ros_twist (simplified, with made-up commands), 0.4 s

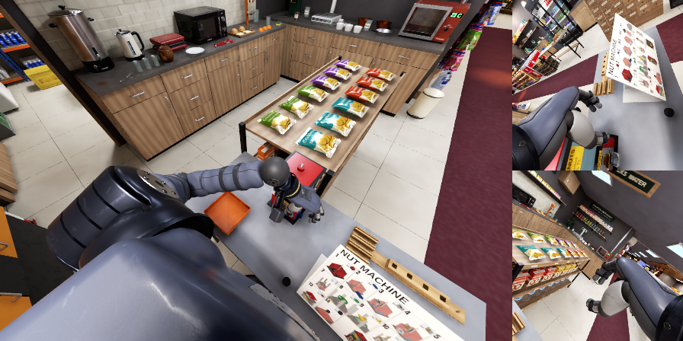R 459 -370 560, 51 24 -82, 75 34 57, 37, tips 15 20 124, 23 73 125, 6 73 126, -10 40 66, -21 39 60. L 372 80 298, 1 0 -100, -49 87 0, 47, tips 15 -16 124, 24 -78 126, 6 -78 125, -10 -40 66, -22 -39 60. Base. Head 40 52. Camera 107 48 824, 47 40 -79, 65 -76 0

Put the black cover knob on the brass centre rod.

right_twist: {linear: {x: 0.000, y: 0.000, z: 0.000}, angular: {x: 0.00, y: 0.00, z: 0.00}}
right_gripper: {position: 0.038}
right_thumb: {thumb_x: 0.000, thumb_y: 0.000, thumb_z: 0.000}
right_index: {index_x: 0.000, index_y: 0.000, index_z: 0.000}
right_middle: {middle_x: 0.000, middle_y: 0.000, middle_z: 0.000}
right_ring: {ring_x: 0.000, ring_y: 0.000, ring_z: 0.000}
right_little: {little_x: 0.000, little_y: 0.000, little_z: 0.000}
left_twist: {linear: {x: -0.183, y: -0.111, z: -0.163}, angular: {x: 0.00, y: 0.01, z: -1.18}}
left_gripper: {position: 0.047}
left_thumb: {thumb_x: 0.000, thumb_y: 0.000, thumb_z: 0.000}
left_index: {index_x: 0.000, index_y: 0.000, index_z: 0.000}
left_middle: {middle_x: 0.000, middle_y: 0.000, middle_z: 0.000}
left_ring: {ring_x: 0.000, ring_y: 0.000, ring_z: 0.000}
left_little: {little_x: 0.000, little_y: 0.000, little_z: 0.000}
cmd_vel: {linear: {x: 0.000, y: 0.000}, angular: {z: 0.000}}
head: {pan: 0.00, tilt: 0.00}
